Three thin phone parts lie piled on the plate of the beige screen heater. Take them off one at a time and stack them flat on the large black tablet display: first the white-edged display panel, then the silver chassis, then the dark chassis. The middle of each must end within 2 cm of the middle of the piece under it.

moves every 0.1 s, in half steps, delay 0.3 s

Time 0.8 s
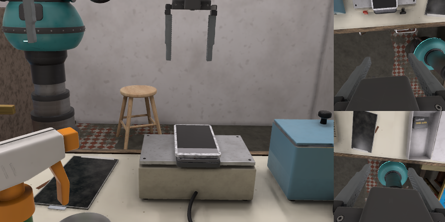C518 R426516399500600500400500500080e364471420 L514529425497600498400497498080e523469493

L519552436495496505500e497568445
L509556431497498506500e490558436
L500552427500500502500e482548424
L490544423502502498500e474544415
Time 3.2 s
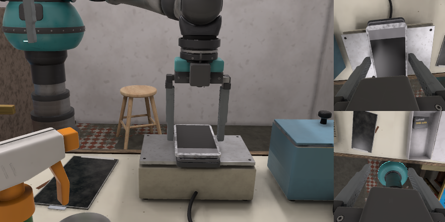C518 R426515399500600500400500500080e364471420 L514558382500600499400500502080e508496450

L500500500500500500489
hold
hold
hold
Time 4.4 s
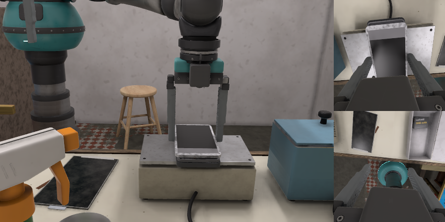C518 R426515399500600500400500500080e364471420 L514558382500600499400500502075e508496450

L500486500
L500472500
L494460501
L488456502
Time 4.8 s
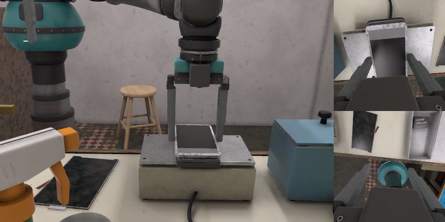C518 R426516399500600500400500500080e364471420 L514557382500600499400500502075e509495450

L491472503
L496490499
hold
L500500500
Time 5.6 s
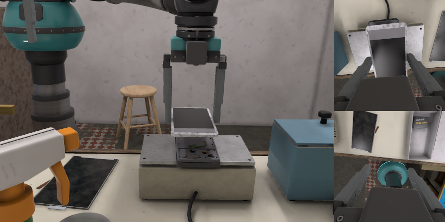C518 R426515399500600500400500500080e364471420 L512549382500600499400500502075e509493450

L425512502500504500500
L415514502500506500500
L408514503500506500500e488506486
L404516502502506500500e481510481
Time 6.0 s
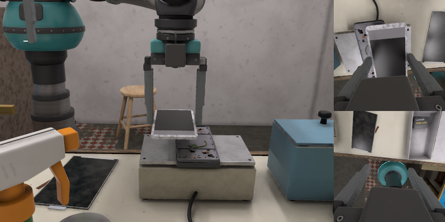C518 R426515399500600500400500500080e364471420 L499551382501600499400501504075e509495450

L407516501e476514476
L409524501500504500500e473520477
L413532502500506500500
L421548501500506502500
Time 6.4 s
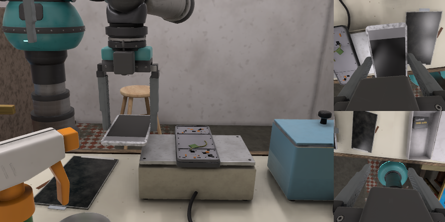C518 R426515399500600500400500500080e364471420 L479554383501600500400501508075e504498446

L435560499500506502500
L459564501500506500500
L480560501
L492546499498504500500
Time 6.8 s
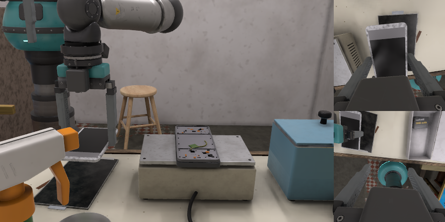C518 R426516399500600500400500500080e364471420 L461565383500600499401500512075e497504441

L498530500
L502516500
hold
hold
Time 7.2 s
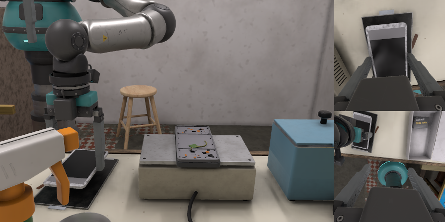C518 R426515399500600500400500500080e364471420 L458575384501600499401501515075e495508441

hold
L500510500
L500520500
L498518500
L498510498
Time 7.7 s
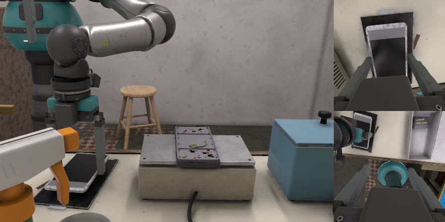C518 R426515399500600500400500500080e364471420 L459576384501600499401501515075e495509441

L500506500
L502502500502500500500
hold
hold
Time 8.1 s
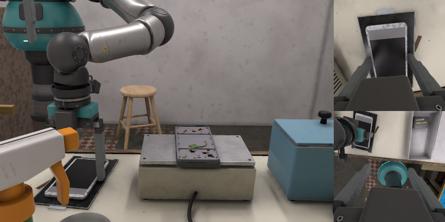C518 R426515399500600500400500500080e364471420 L458579384500600499401501515075e494510441

L500500500500500500510
hold
hold
hold
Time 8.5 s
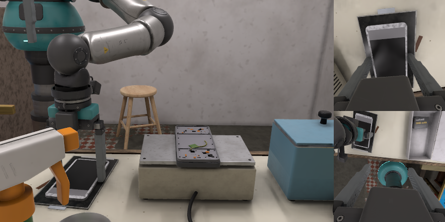C518 R426515399500600500400500500080e364471420 L459579384500600500401500515075e494510441

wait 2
L500486500
L500470500
L504454501500496500500
L510442502
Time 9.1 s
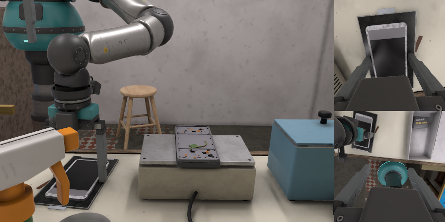C518 R426515399500600500400500500080e364471420 L459579384500600500401500515080e494510441

L526428500500496500500
L545424499500494500500
L565434499e534460516
L577450499500496500500
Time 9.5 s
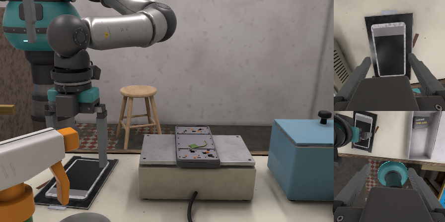C518 R426515399500600500400500500080e364471420 L460568384500600499401500513080e497505441

L587466498500494500500
L591476499
L595482500500496500500
L596484498500494500500
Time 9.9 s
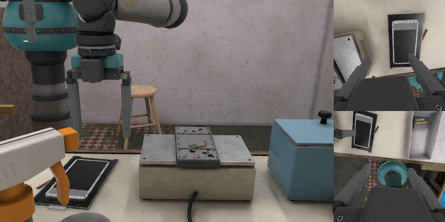C518 R426516399500600500400500500080e364471420 L475555383500600499400501509080e504498446

L594488497
L590490497500496500500
L578498497500494500500
L563506498
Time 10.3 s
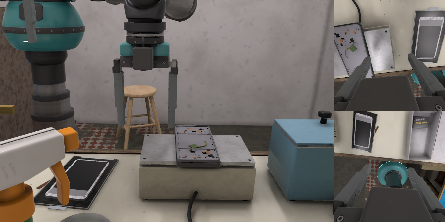C518 R426515399500600500400500500080e364471420 L497551382500600499400500505080e509495450

L539514498500496500500
L518518499
L506514501
L502506500
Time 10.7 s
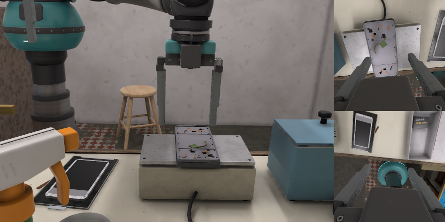C518 R426515399500600500400500500080e364471420 L512551382500600499400500502080e509494450

hold
hold
L500510500
L500520500
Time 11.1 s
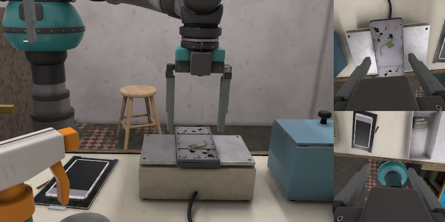C518 R426515399500600500400500500080e364471420 L514553382500600500400500501080e509494450

L500524500
L500520498
L500514500
L498510500
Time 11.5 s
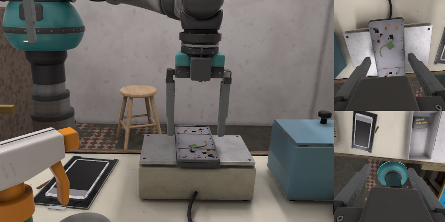C518 R426515399500600500400500500080e364471420 L514557382500600500400500501080e508496450

hold
hold
hold
L500500500500500500483
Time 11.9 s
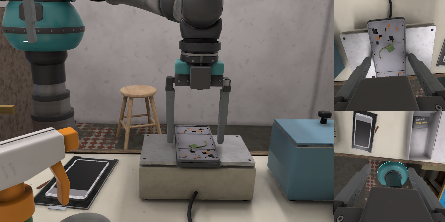C518 R426515399500600500400500500080e364471420 L514559382500600500400500501080e508497449

hold
hold
hold
hold
hold
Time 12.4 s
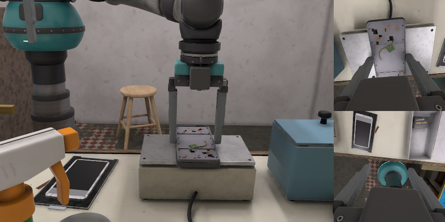C518 R426515399500600500400500500080e364471420 L514559382500600500400500501069e508497449

L500500500500500500493
L500500500500500500504
hold
hold
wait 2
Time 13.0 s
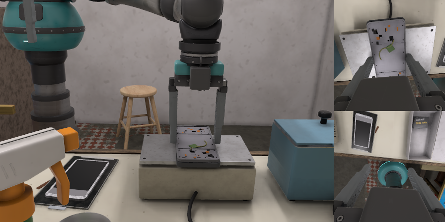C518 R426515399500600500400500500080e364471420 L514559382500600500400500501069e508497449

L500486500
L500470500
L494458501
L488458502
L492472501e504486503
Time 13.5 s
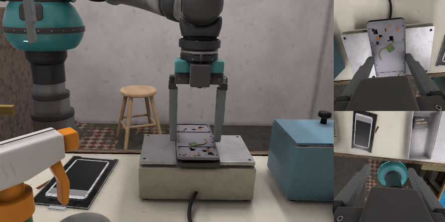C518 R426515399500600500400500500080e364471420 L514556382500600499400500501069e508496449

Le502490500
hold
hold
L480502501
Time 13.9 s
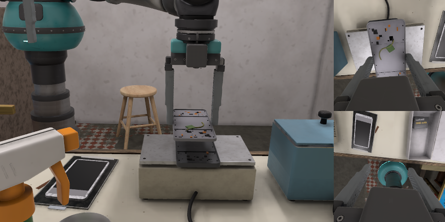C518 R426516399500600500400500500080e364471420 L512550382500600499400500501069e509493450

L457506501500502500500
L437508502500504500500
L425510502500504500500
L415512502500504500500
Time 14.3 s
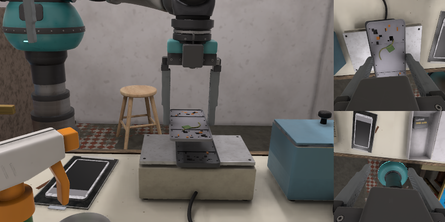C518 R426515399500600500400500500080e364471420 L508551382500600499400500502069e509494450

L406512503500506500500
L402514502502506500500
L404516502502506500500
L406524503500506500500e474514475
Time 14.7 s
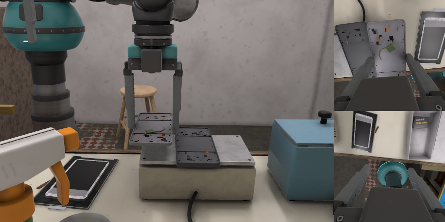C518 R426515399500600500400500500080e364471420 L489553383500600499400500506069e507497448

L411534501500506500500
L423550499
L437566500500504502500
L461568502500506502500
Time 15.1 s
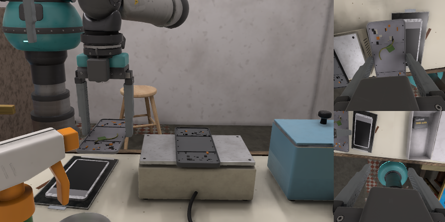C518 R426515399500600500400500500080e364471420 L468558383500600500401500510069e501500443

L482562501500506500500
L494548499500504500500
L500534500500502500500
L500522500
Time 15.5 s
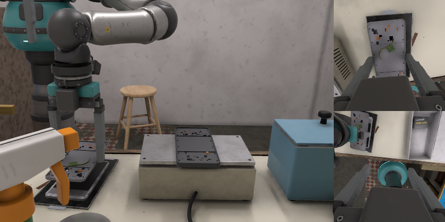C518 R426515399500600500400500500080e364471420 L459573384500600500401500514069e495507441

L500512500
L500504498
hold
hold
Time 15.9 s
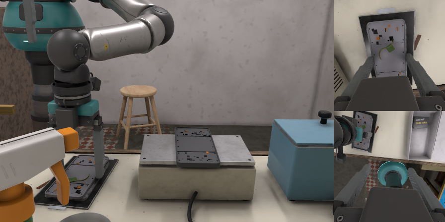C518 R426515399500600500400500500080e364471420 L459578384500600500401500515069e494510441

L500500500500500500511
hold
hold
hold
hold
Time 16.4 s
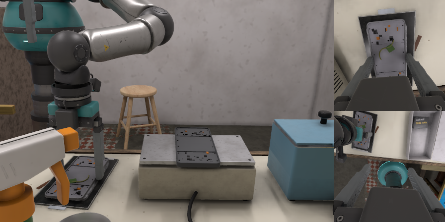C518 R426515399500600500400500500080e364471420 L459578384500600500401500515076e494510441

hold
L500486500
L502472500
L506454501500498500500
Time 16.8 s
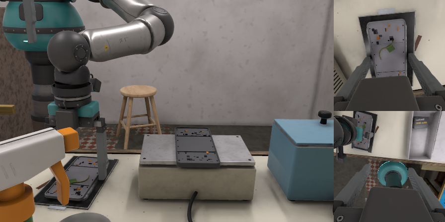C518 R426515399500600500400500500080e364471420 L459578384500600500401500515080e494510441

L512442502500496500500
L528432501500496500500
L547430500500494500500
L567440499e532462515
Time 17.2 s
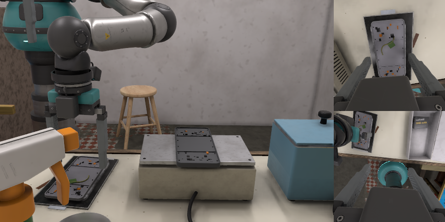C518 R426515399500600500400500500080e364471420 L460569384500600500401500513080e496506441

L579456499500496500500
L587470498500494500500
L591480499
L594484497500496500500
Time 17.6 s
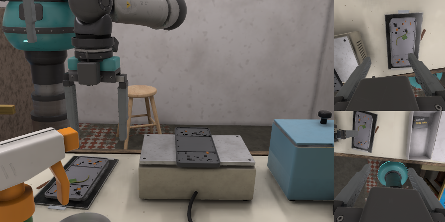C518 R426515399500600500400500500080e364471420 L474556383500600499400500510080e503499445

L592486497500494500500
L592490497
L589494499500496500500
L577500499500494500500
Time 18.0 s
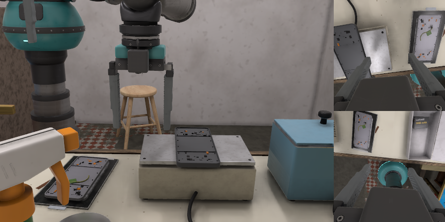C518 R426516399500600500400500500080e364471420 L494552382500600500400500506080e508495449

L561508498
L537516498500496498500
L518518499
L506512499
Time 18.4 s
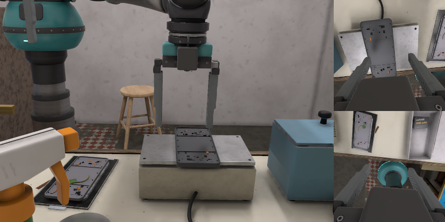C518 R426515399500600500400500500080e363471420 L511552382499600500400499503080e509494450

hold
L500502500
hold
L500502500
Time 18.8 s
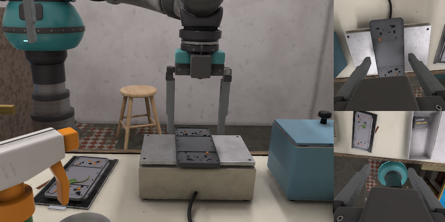C518 R426515399500600500400500500080e364471420 L514554382500600500400500501080e508495449

L500512500
L498522500
L498526500
L500522500
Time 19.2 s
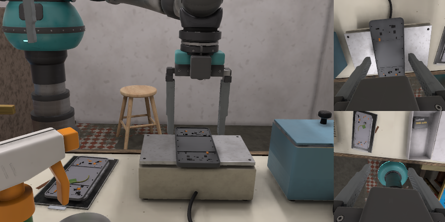C518 R426515399500600500400500500080e364471420 L514556382500600500400500501080e508495449

L500516500
L500510500
L500506500
hold
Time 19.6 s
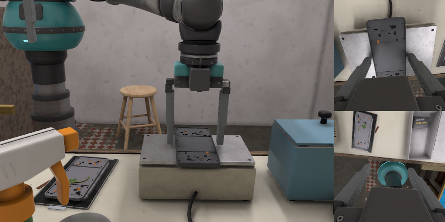C518 R426515399500600500400500500080e364471420 L514560382500600500400500501080e508497449

hold
hold
L500498500500500500485
hold
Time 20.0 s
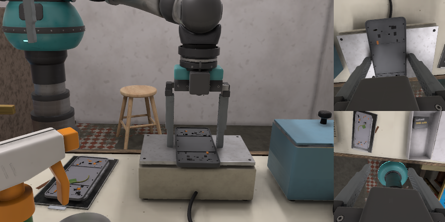C518 R426515399500600500400500500080e364471420 L514561382500600500400500501080e507497449

hold
hold
hold
L500500500500500500493
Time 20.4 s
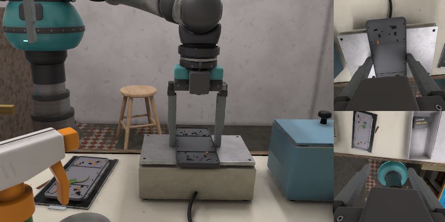C518 R426515399500600500400500500080e364471420 L514561382500600500400500501071e508497449

L500500500500500500504
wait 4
L500488500
L500472500
L494458501
L488456502
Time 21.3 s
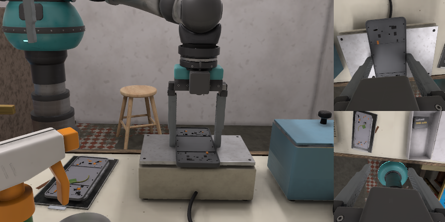C518 R426516399500600500400500500080e364471420 L514560382500600500400500502071e508497449

L490472500
hold
hold
L500500500
